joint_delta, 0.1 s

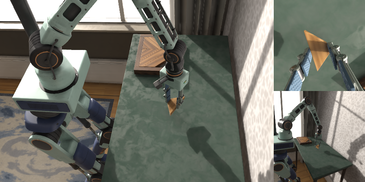R joints -23 42 -19 114 27 28 106, 464 59 74, 0 0 -100, -86 52 0, 42. Torso joints 388. Base. Camera 476 -649 1000, -14 62 -77, 99 12 -8

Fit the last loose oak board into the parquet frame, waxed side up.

R486475530499436514408490 B500500500
